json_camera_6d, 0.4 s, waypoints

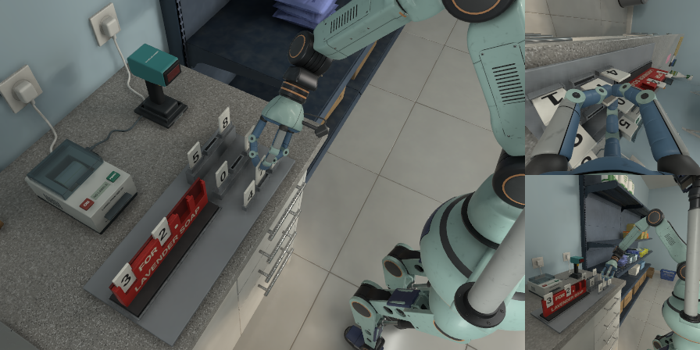R 1 -26 917, -39 90 16, -70 -18 -70, 0, tips 0 -8 145, 5 1 145, -10 5 146. Base. Camera 831, 2 -57 -82
{"arm": {"position": [0.001, -0.026, 0.917], "rotation": [0.600, 0.388, -0.700, -0.696, -0.179, -0.696], "gripper": 0.000, "thumb": [0.000, -0.008, 0.145], "index": [0.005, 0.001, 0.145], "middle": [-0.010, 0.005, 0.146]}, "base": [0.000, 0.000, 0.000]}

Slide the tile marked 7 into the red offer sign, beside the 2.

{"arm": {"position": [-0.058, -0.018, 0.862], "rotation": [0.593, 0.385, -0.707, -0.700, -0.186, -0.689], "gripper": 0.017, "thumb": [0.000, 0.009, 0.134], "index": [-0.017, -0.009, 0.127], "middle": [0.016, -0.009, 0.127]}, "base": [0.000, 0.000, 0.000]}
